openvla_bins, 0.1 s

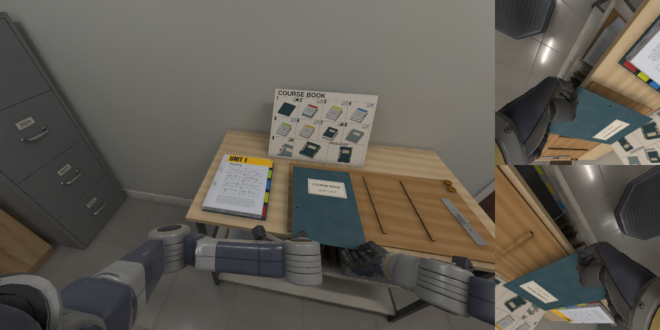R 309 209 563, -16 -43 89, 5 90 44, 0, tips 22 69 103, 21 76 126, 5 75 127, -12 79 122, -28 80 109. L 170 192 582, 49 -35 80, 14 -87 -47, 0, tips 22 -69 102, 21 -76 127, 3 -76 127, -13 -79 122, -28 -80 109. Base. Camera 596, 0 -75 -66

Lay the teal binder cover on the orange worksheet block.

128 125 125 128 128 129 0 128 128 128 128 128 128 128 128 128 128 128 128 128 128 128 128 125 125 128 129 128 0 128 128 128 128 128 128 128 128 128 128 128 128 128 128 128 128 128 128
